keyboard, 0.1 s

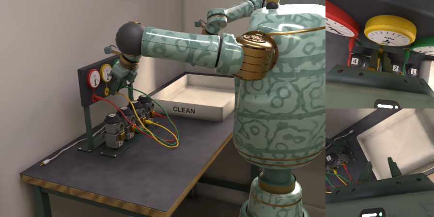R 133 390 1641, -36 88 31, 66 0 75, 45. L -195 426 1376, -47 85 23, 45 1 89, 12. Camera 628, -1 34 94, 100 4 0

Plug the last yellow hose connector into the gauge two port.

L> a2 f1 w1 x11
